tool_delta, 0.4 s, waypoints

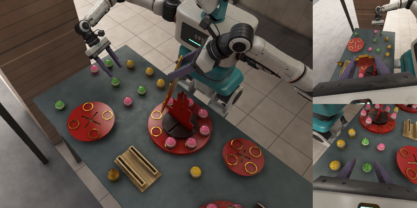R -210 948 923, 54 77 -34, -52 -1 -85, 70. L 71 625 614, -61 74 28, 42 0 91, 59. Base. Camera 1832, 0 80 60, 100 0 0

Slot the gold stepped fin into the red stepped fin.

R397501441500499500500 L508544456474487531486 B499500500
